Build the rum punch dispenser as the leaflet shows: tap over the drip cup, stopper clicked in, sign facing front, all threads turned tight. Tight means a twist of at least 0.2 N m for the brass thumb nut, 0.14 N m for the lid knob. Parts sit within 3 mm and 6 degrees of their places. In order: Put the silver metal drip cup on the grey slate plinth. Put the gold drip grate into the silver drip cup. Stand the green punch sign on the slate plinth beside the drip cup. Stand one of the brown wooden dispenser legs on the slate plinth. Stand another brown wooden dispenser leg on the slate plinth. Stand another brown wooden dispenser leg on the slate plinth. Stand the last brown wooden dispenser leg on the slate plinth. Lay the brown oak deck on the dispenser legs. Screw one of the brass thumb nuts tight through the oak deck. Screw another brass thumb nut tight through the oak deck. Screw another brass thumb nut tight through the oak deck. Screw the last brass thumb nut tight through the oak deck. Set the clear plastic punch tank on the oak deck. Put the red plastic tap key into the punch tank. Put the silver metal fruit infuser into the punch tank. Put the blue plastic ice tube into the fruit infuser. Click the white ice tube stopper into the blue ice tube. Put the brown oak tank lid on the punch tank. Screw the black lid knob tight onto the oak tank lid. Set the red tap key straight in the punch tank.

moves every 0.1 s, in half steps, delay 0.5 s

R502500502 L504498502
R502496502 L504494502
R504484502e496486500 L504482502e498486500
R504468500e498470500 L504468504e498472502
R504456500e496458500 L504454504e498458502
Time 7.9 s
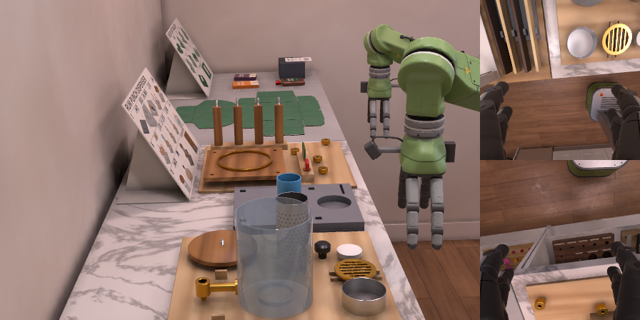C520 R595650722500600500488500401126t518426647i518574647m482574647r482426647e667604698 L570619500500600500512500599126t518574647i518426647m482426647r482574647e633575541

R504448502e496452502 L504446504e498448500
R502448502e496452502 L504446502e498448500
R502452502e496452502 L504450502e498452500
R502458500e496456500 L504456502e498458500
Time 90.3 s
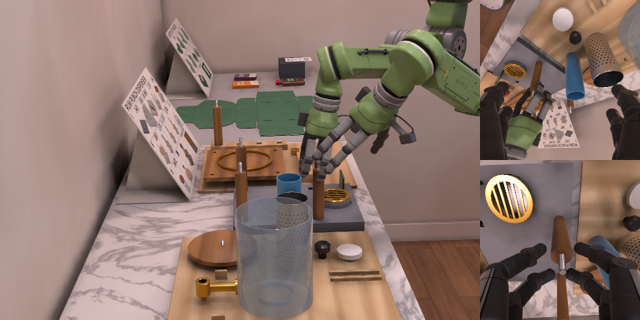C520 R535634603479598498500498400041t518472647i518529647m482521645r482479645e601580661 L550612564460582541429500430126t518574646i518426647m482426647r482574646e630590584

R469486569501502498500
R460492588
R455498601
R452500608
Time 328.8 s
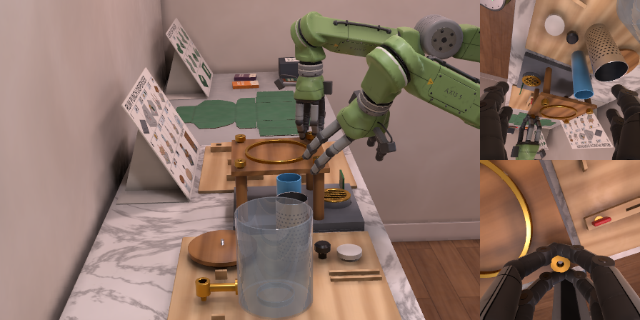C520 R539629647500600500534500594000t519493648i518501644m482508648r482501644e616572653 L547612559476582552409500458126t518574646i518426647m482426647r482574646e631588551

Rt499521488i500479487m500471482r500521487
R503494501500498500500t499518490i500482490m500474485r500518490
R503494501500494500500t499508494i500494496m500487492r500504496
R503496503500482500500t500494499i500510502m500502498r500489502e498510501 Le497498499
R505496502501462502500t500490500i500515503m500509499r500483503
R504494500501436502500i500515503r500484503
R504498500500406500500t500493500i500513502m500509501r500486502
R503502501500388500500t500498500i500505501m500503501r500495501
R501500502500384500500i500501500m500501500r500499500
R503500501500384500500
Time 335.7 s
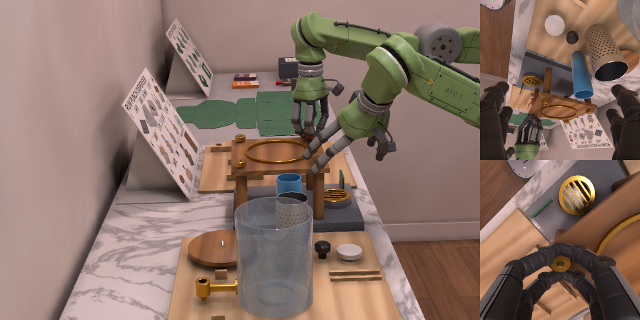C520 R539629647500600500423500436000t519497646i518504645m482506646r482498644e616576653 L547612559476582552409500458126t518574646i518426647m482426647r482574646e631588551

R504498500500572500500t500521488i500474484m500469481r500524485e498500501 Le497498499
R506498500500540500500t499524485i500472481m500465477r500526482
R506498498500516500500t499527483i500470478m500462474r500529479
Rt499528481i500468476m500460472r500530478
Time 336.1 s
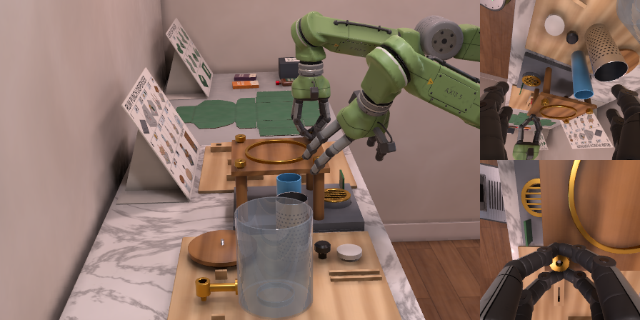C520 R538628647499600500404499527000t519496646i518503645m482508647r482499644e616574653 L547612559476582552409500458126t518574646i518426647m482426647r482574646e631588551

Ri500469477
Rt499528482i500469478m500461473r500529479
R504498500498498501500t499518488i500480486m500472482r500518487
Rt499498496i500504498m500496495r500495499
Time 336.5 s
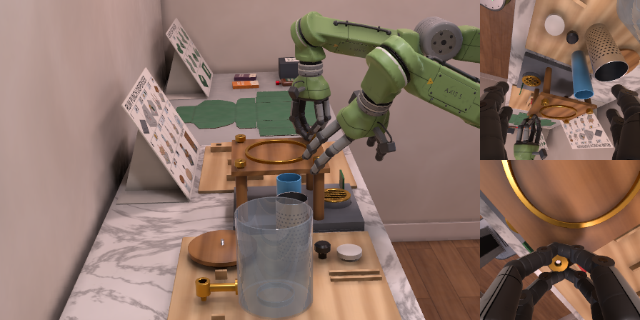C520 R539628647499600500418499557000t519495647i518501644m482508647r482500643e616574653 L547611559476582552409500458126t518574646i518426647m482426647r482574646e631588551

R509498507500498500500t499483499i500522502m500514499r500478503
R514496514t499481501i500524504m500515500r500476504
R519496521t500481502i500525504r500478504
R519500521t500492501r500490502
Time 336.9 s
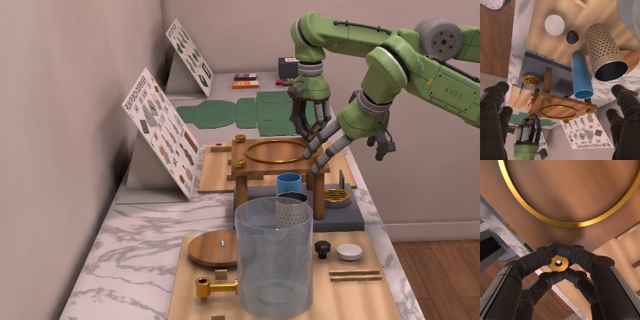C520 R539629647499600500419500558000t519495647i518501644m482508647r482500643e616574653 L547612559476582552409500458126t518574646i518426647m482426647r482574646e631588551

Rt500499500i500504500m500503500
R502500506i500498500
R501500502m500501500
hold
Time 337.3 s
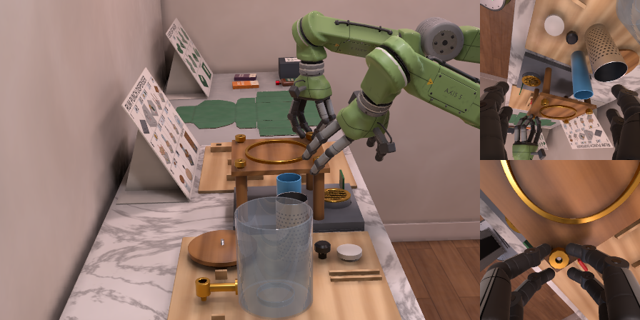C520 R540628649499600500418499558030t518476646i518522646m482521646r482479646e618574654 L547612559476582552409500458126t518574646i518426647m482426647r482574646e631588551

Rt500502500i500498500m500498500r500504499
Rt500505500i500495500m500495500r500506499
R504500500
Rt500505500i500495500m500495500r500505500
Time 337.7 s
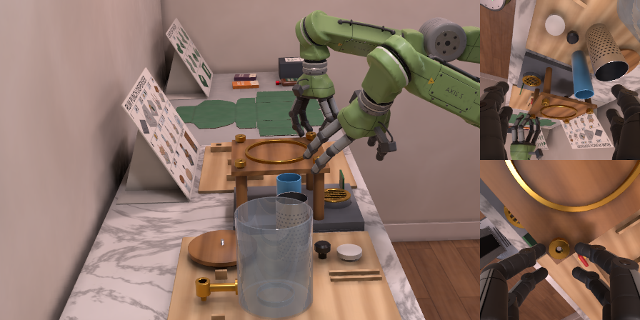C520 R541629651500600500418500557034t518475646i518526647m482524646r482475647e619575655 L547612559476582552409500458126t518574646i518426647m482426647r482574646e631588551

Rt500505500i500495500m500495500r500504500
Rt500499500i500499500m500495500r500504500
Rm500495500r500505500
Ri500500499m500495500
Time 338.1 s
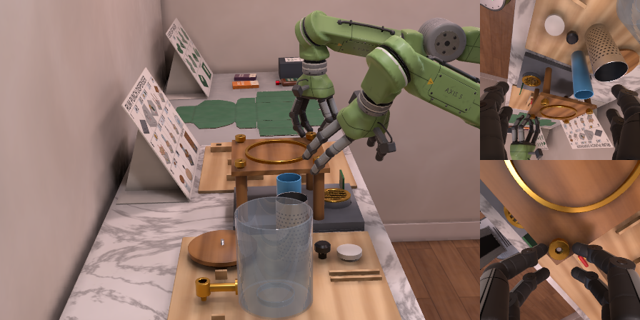C520 R542629650500600500418500557026t518479646i518521647m482520646r482480646e619575655 L548611559476582552409500458126t518574646i518426647m482426647r482574646e631588551

Rm500495500r500504500
Rm500495500r500505500
Rm500495500
Ri500501500m500495500r500505500
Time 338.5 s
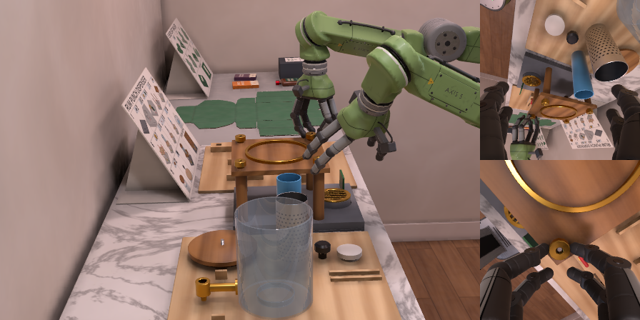C520 R542629650500600500418500557025t518479647i518520647m482515646r482484646e619575655 L547612559476582552409500458126t518574646i518426647m482426647r482574646e631588551

Rm500495500r500505500
Rm500496500r500505500
R503498501500502500500t500506498i500492498m500492497r500507497
R504498500500514500500t500519492i500473489m500475485r500525485
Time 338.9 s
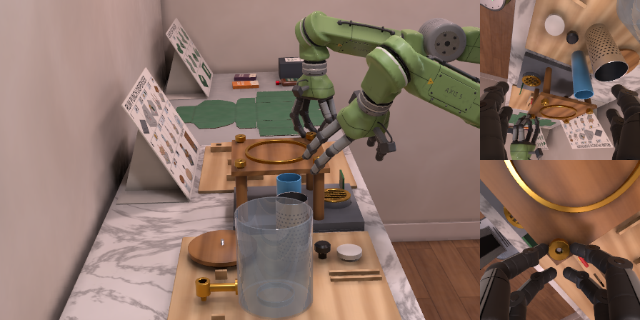C520 R542629650500600500418500557026t518479647i518520646m482510647r482489647e619575655 L547612559476582552409500458126t518574646i518426647m482426647r482574646e631588551

R506498498500526500500t500500501i500501501m500498500r500503500
R507498497500536500500t500512496i500484494m500482490r500518491
R509498496500542500500t500524489i500468483m500466477r500534478
R509498496500540500500t500532481i500457471m500456463r500543464
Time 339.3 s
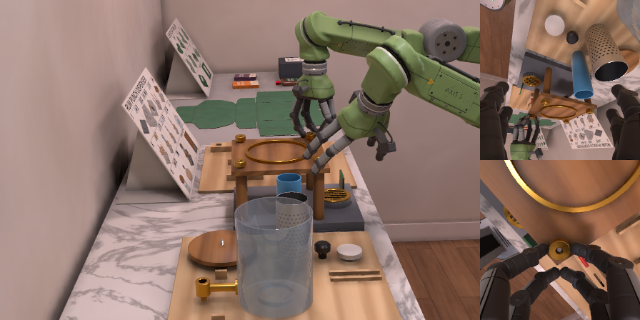C520 R542629650500600500419500559023t518480646i518519646m482506647r482493646e619575655 L547612559476582552409500458126t518574646i518426647m482426647r482574646e631588551

R507498497500534500500t500531482m500457464
R504498499500520500500i500457472m500457464r500543464
R504498500500508500500t501530483r500543465
hold
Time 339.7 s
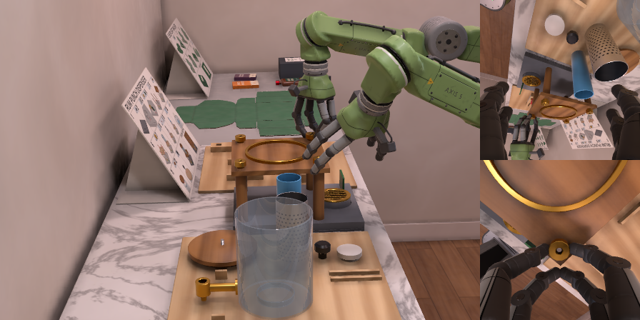C520 R542629649500600500435500576019t518482646i518518646m482505646r482495646e620573654 L547612559476582552409500458126t518574646i518426647m482426647r482574646e631588551

hold
R504498500500512500500e498504501
R506498498500524500500e497510499 Le496500500
R506498498500532500500
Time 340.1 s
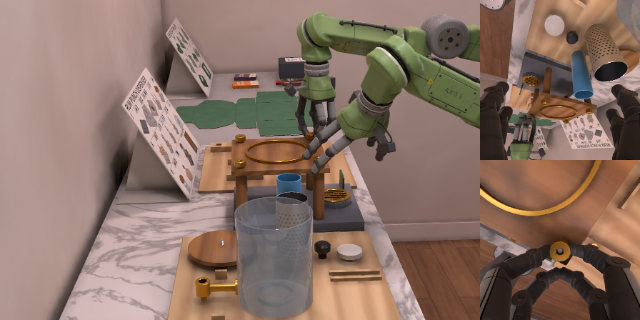C520 R543629649500600500448500585018t517484645i518517645m482504646r482495646e620573654 L547612559476582552409500458126t518574646i518426647m482426647r482574646e631588551

R506498498498534501500
R506498498498534501500
R506498498500530500500
R504496499500518500500
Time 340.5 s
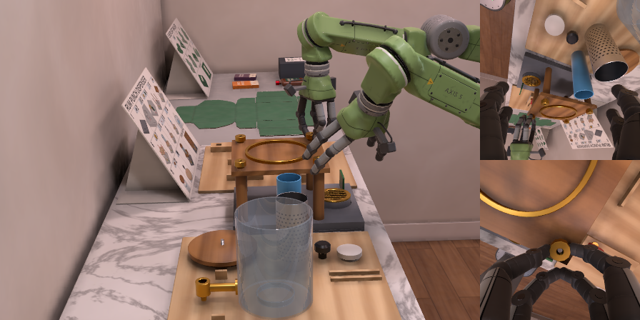C520 R543629648500600500458500591018t517484645i518517645m482504646r482495646e620574654 L547612559476582552409500458126t518574646i518426647m482426647r482574646e631588551

hold
hold
hold
Rt502530483i499457472
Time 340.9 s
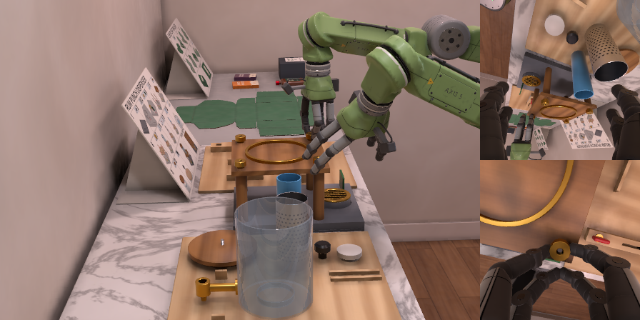C520 R543629648500600500477500597018t517483645i518517645m482504646r482495646e621573653 L547612559476582552409500458126t518574646i518426647m482426647r482574646e631588551

Ri499457472
Ri498457472
Ri498457472
Ri498457472
Ri498457472
Ri498457472
R503496501501504502500i498457472
R504496500501508502500i498457472
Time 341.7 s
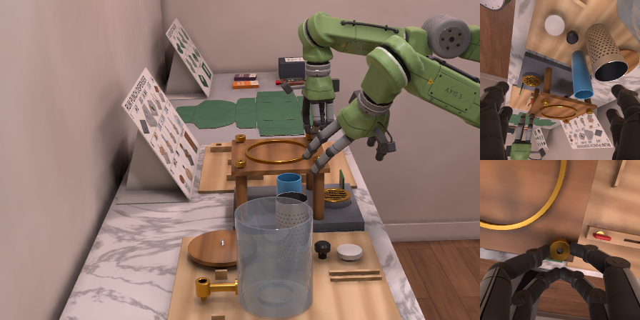C520 R543629647500600500479500598018t517483645i518517645m482504646r482495646e621572653 L547612559476582552409500458126t518574646i518426647m482426647r482574646e631588551

R504496499500510500500i498457472e496504500
R504496499500512500500i498457472e494508500 Le496500500
R504496499500510500500i498457472
Ri498457472
R503496501i498457472
Ri498457472
Ri498457472
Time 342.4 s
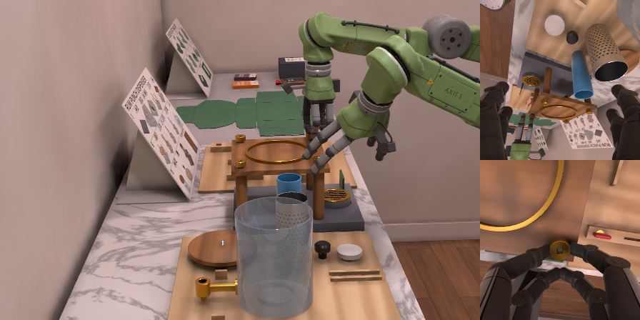C520 R544629647500600500484500599018t517483645i518517645m482504646r482495646e621573653 L547612559476582552409500458126t518574646i518426647m482426647r482574646e631588551

R504496499498508501500i497457471
R504496499498518501500i497457471
R503496497501526502500i497456471
R503496497501528502500i497457472
R503496497500522500500i497457471
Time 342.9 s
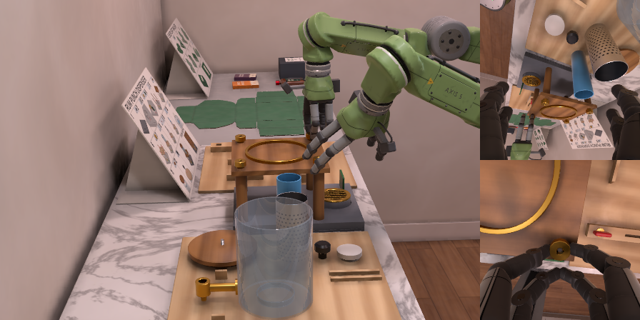C520 R544629647500600500485500599018t517483645i518517645m482504646r482495646e620573653 L547612559476582552409500458126t518574646i518426647m482426647r482574646e631588551

Ri497457472
Ri497457472
Ri497457472
Ri497457472
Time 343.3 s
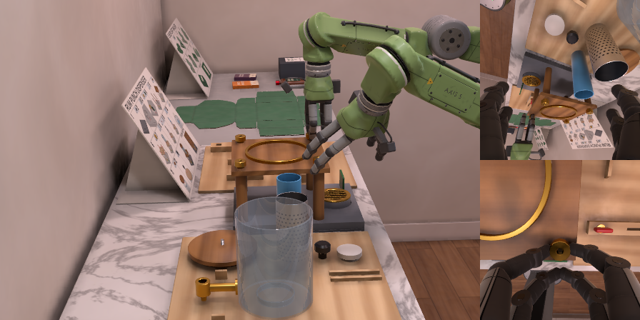C520 R543629646500600500500500600018t517483645i518518645m482504646r482495646e621573653 L547612559476582552409500458126t518574646i518426647m482426647r482574646e631588551

Rt501516493i498475489m500475485r500525485 L502498499500498500500
R504498500t500499500i500499500m500499500r500501500 L500498496497492499500
Ri500501500m500501500r500499500 L495498491496484500500
R504498500t500499500i500501500m500501500r500499500 L489498487495474498500
Rt500499499i500501499m500501499r500499499 L482498481492462495500
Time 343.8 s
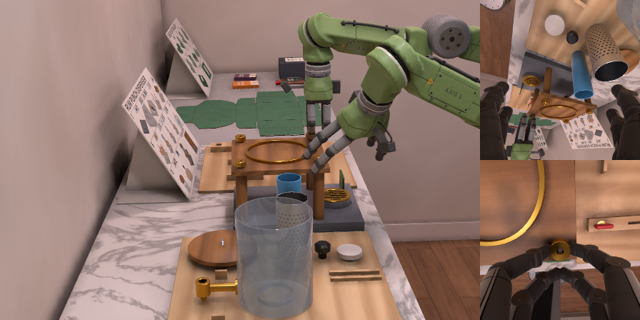C520 R543629646500600500504500600018t517483645i518518645m482504646r482495646e621572653 L547612559476582552409500458126t518574646i518426647m482426647r482574646e631588551

R503500501t500498499i500501499m500502499r500498499 L476498475490450491500
R503496501t501490501i500508500m500512500r500488500 L469498469489440487500
R503486501t501488501i500513500m500520500r500481500 L466498466488434485500
R503476501t501492502i500510501 L462496463487428483500
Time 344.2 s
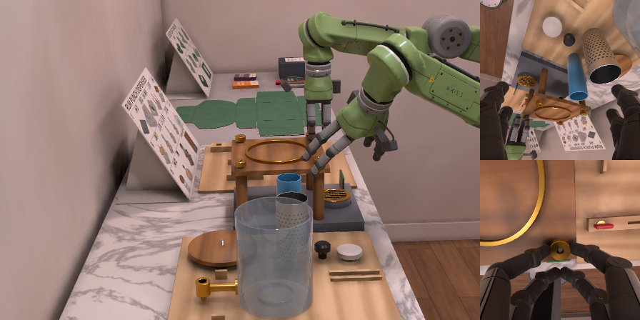C520 R544629646500600500505500600023t517481646i518520646m482507647r482493647e621572653 L545612557471584547415500448126t518574646i518426647m482426647r482574646e631589551

R503468501500498500500t501498501i500503501r500489500 L460496462491426482500
R503470501500486500500t500502500i500498500m500505500 L458496463493426481500
R503482503501466497500i500496500 L457498461496424478500
R501492504500444494500 L456498457498420479500
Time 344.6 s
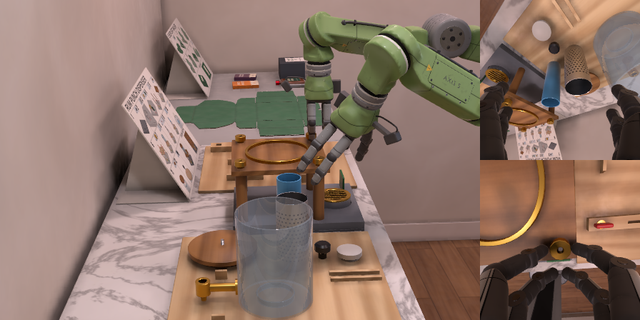C520 R544628646500600500505500600038t518473646i518527646m482516646r482483646e621571653 L538612550464590526444501417126t518574646i518426647m482426647r482574646e629588552

R498494507502426493500t500501500 L453496456502420478500
R500492511502412493500 L453496456505420479500
R499492513504404494500 L455496455508422482500
R498490518504402494500 L461496459510430486500
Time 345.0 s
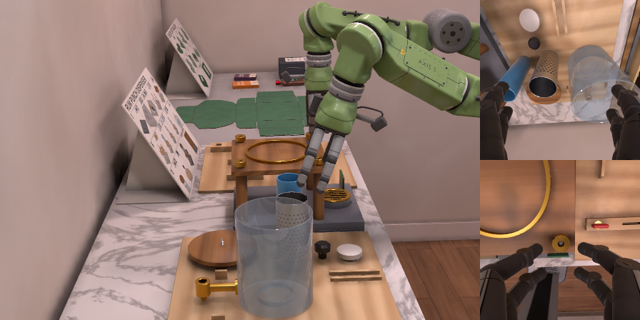C520 R544622646500600500493500600042t518472646i518530646m482527646r482473646e620569653 L529612541471596502497501400126t518574646i518426647m482426647r482574646e618581553

R502490521507402495500 L469496465510438488500
R501490525507400497500 L476496471510448492500
R501490525507400497500 L481496477509460495500
R500490528508402499500 L488496485507472497500
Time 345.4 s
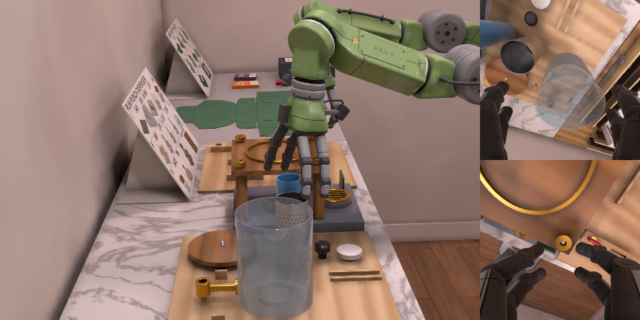C520 R543621648505600504436500577039t518472646i518528646m482527646r482473646e617569652 L519612531489599493553500415126t518574646i518426647m482426647r482574646e601567549

R499490530509402501500 L495496491506482498500
R497490531507404502500 L499496496502490499500
R498490533508404503500
R498492535506404504500
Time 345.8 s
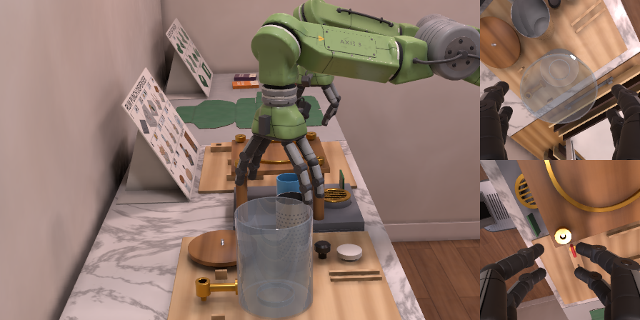C520 R542619653501599512401500513039t518472646i518528646m482527646r482473646e617573652 L512612524499600498582500442126t518574646i518426647m482426647r482574646e589556544

R498492533506404504500
R498490533505404507500
R496490534503406507500
R496492534503406507500
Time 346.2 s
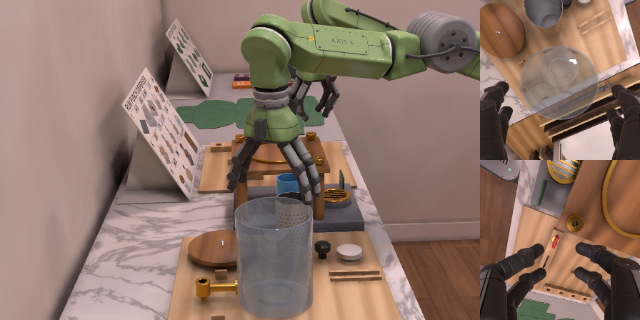C520 R540617660488598515422500437039t518472646i518528646m482527646r482473646e620582654 L511612522500600500587500450126t518574646i518426647m482426647r482574646e586554542

R496490534501406508500
R496490536498408507500
R496490534498410507500
R495492532498412507500
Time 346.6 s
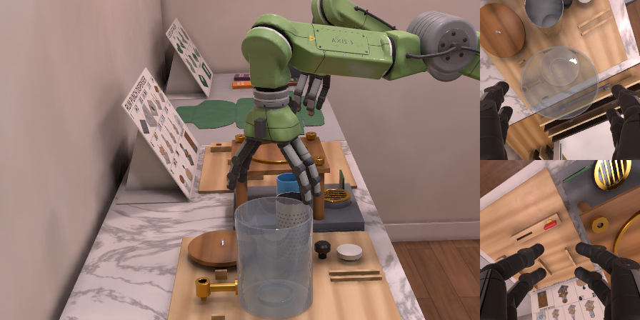C520 R539615666478597506473500404039t518472646i518528646m482527646r482473646e623589660 L511612523500600500587500450126t518574646i518426647m482426647r482574646e586554542

R494492530496414506500
R495492527495422504500
R496492523497434503500
R498494518497446503500
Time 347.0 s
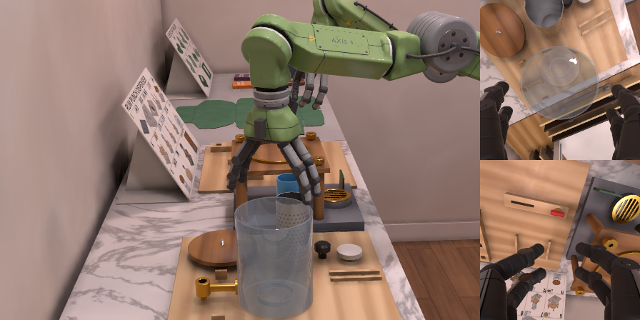C520 R537614673474596489540500408039t518473646i518528646m482527646r482473646e621589667 L511612523500600500587500450126t518574646i518426647m482426647r482574646e586554542

R499494515497458503500
R502494510499470503500 L504498500
R502496506499480503500e492472507 Le491550499
R503498503500490500500
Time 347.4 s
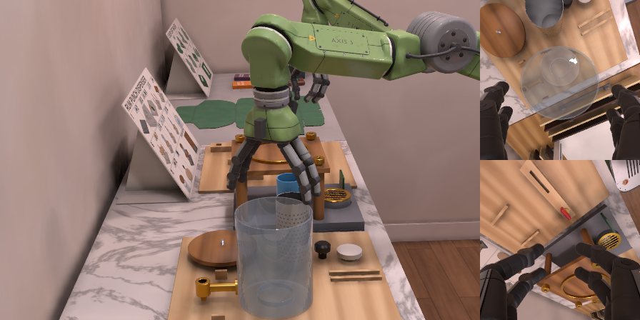C520 R536612678484595472586500449039t518473646i518528646m482527646r482473646e615584675 L511612523500600500587500450126t518574646i518426647m482426647r482574646e586554542

R503498501500496500500
hold
R504498500
hold
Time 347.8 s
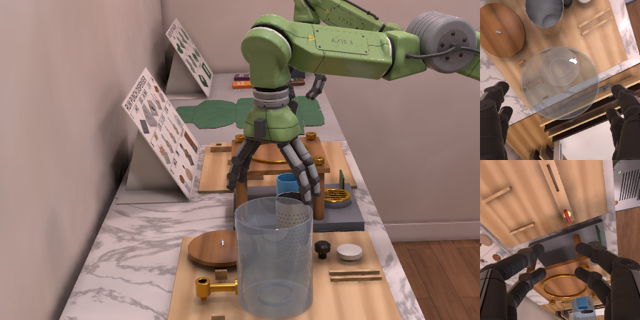C520 R535612680489594468595500468039t518473646i518528646m482527646r482473646e612578678 L511611523500600500587500450126t518574646i518426647m482426647r482574646e586558542

hold
hold
hold
R504500500 L505498502
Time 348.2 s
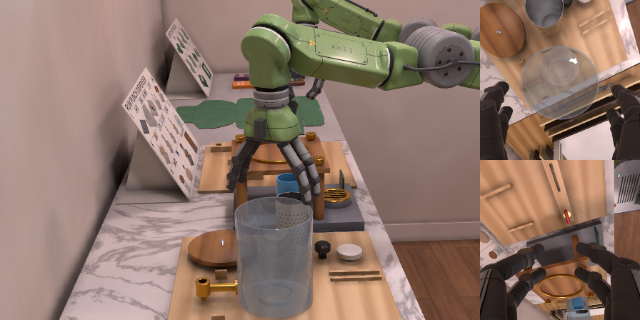C520 R535612680489594468595500469039t518473646i518528646m482527646r482473646e612577678 L511612523500600500587500450126t518574646i518426647m482426647r482574646e586560541

hold
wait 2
Lt500502499i500498499m500498499r500502499
Lt500509496i500491496m500491496r500509496
Lt500518489i500481489m500481489r500519489
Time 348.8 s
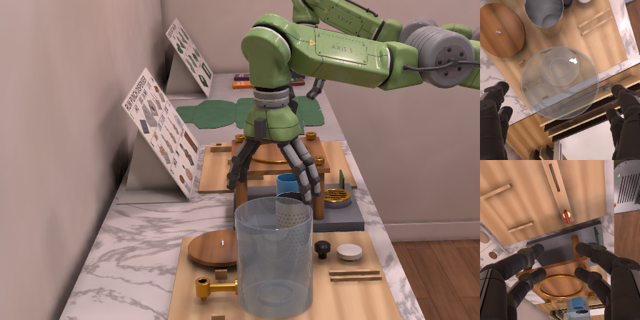C520 R535612680489594468595500469039t518473646i518528646m482527646r482473646e612577678 L511612523500600500587500450126t518574646i518426647m482426647r482574646e586560542

Lt500523484i500476485m500476485r500524485
Lt500519485i500480486m500480486r500521486
Lt500510490i500488490m500488490
Lt500503496
hold
Lr500500499
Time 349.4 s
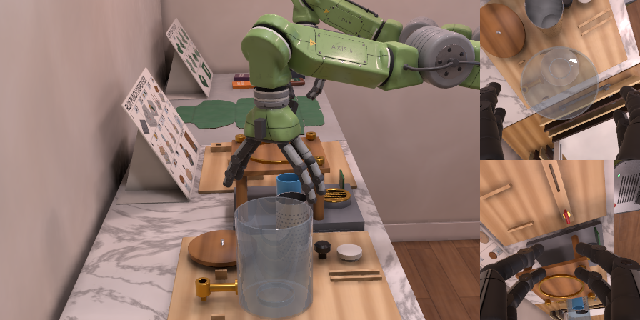C520 R535612680489594468595500469039t518473646i518528646m482527646r482473646e612577678 L511612523500600500587500450126t518595633i518406636m482406636r482594635e586560542

L503502501t500494506i500506504m500506504r500493504
L503508501t500488510i500512507m500512507r500487507
L505518502t500488510i500513508m500513508r500488507
L505528502t500494505i500510507m500510507r500490507
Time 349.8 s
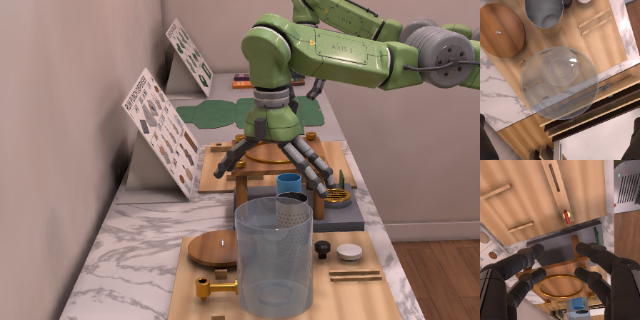C520 R535612680489594468595500469039t518473646i518528646m482527646r482473646e612577678 L511612523500600500587500450126t518600627i518399630m482400630r482603629e586560542

L503536501t500496503i500504503m500504503r500495503
L503542501t500499501i500502501m500502501r500498501
L504542500t500494504i500508504m500508504r500493504
L504532500t500499501i500503502m500502502r500499501
L504522500t500496502i500507504m500507504r500494504
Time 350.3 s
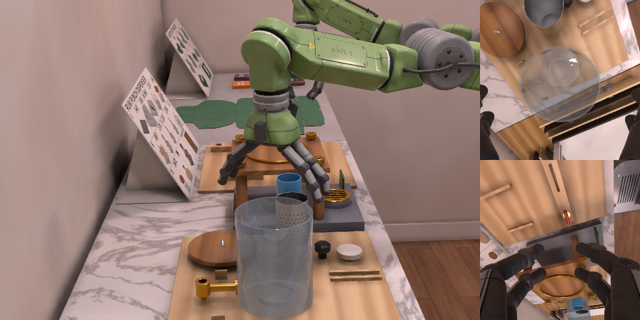C520 R535612680489594468595500469039t518473646i518528646m482527646r482473646e612577678 L511616523500600500587500450126t518588638i518412637m482412638r482589637e586563542

L505514502t500501499i500497499m500497498r500502499
L503506503
hold
hold
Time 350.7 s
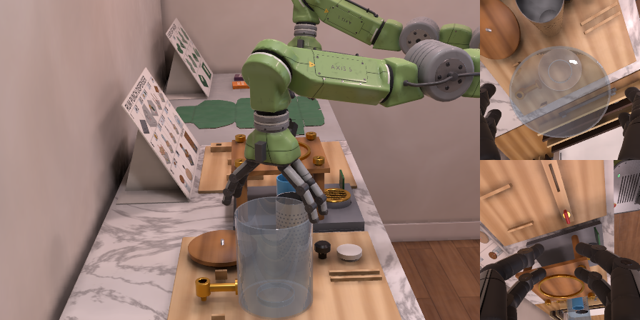C520 R535612680489594468595500469039t518473646i518528646m482527646r482473646e612577678 L511624523500600500586500450126t518585640i518416640m482417641r482585640e586568542

L504498500
hold
Lt500495504i500506504m500503503r500496503
hold
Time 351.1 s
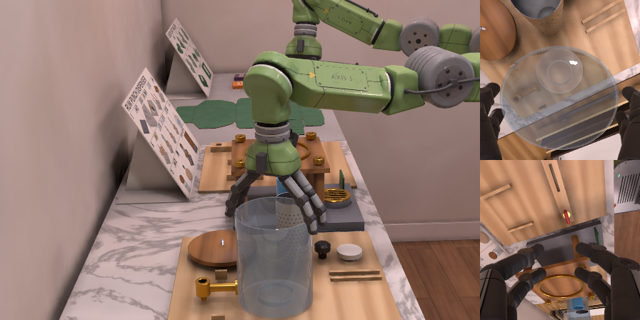C520 R535612680489594468595500469039t518473646i518528646m482527646r482473646e612577678 L511627523500600500586500450126t518585640i518415640m482415640r482585640e586569542

Lt500494503i500507504m500504503r500495503
Lt500495503i500507504m500507504r500494504
Li500507503m500507504r500495503
Lt500498501i500506502m500506503r500495503
Lt500497501i500501500m500506502r500494502
Lt500501499m500506502r500499501
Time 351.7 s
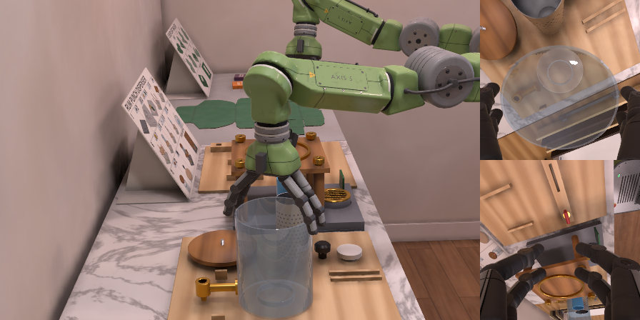C520 R535612680489594468595500469039t518473646i518528646m482527646r482473646e612577678 L511627523500600500586500450126t518581643i518420644m482417642r482582642e586569542

Lt500496501i500509503m500509503r500490503
Lt500484504i500530507m500527507r500472507
Lt500471507i500546507m500547507r500452507
Lt500470506i500549505m500551505r500450505
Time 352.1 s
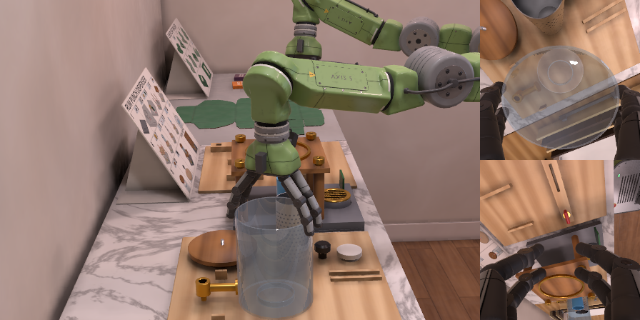C520 R535612680489594468595500469039t518473646i518528646m482527646r482473646e612577678 L511627523500600500586500450126t518577645i518423645m482424645r482577645e586569542

L504496500t500470506r500451505
L504490500i500548505
L505480502
L503466503r500453505
L503450503
L505432502e493470498
L505418502e493466498
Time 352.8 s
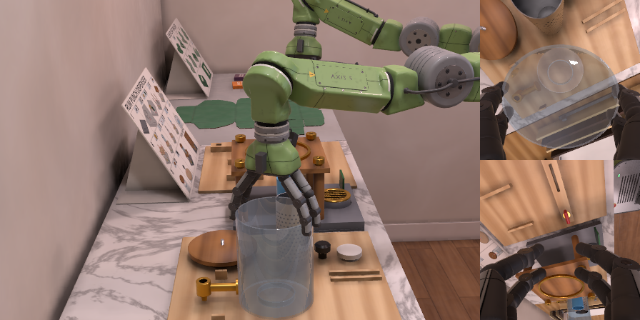C520 R535612680489594468595500469039t518473646i518528646m482527646r482473646e612577678 L511626523500600500587500450126t519574646i518427646m482428646r482572646e586569542

L505410502
L505408502
L505408502e489446498
L505414502e485454499
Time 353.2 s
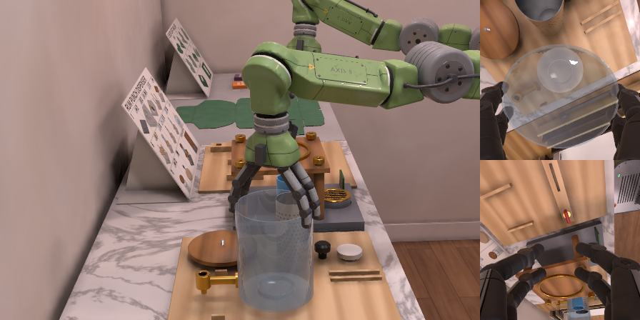C520 R535612680489594468595500469039t518473646i518528646m482527646r482473646e612577678 L511618523500600500586500450126t519574646i518427646m482428647r482572646e586565542

L505424502e487458499
L505436502
R504500500 L505448502
L505462502
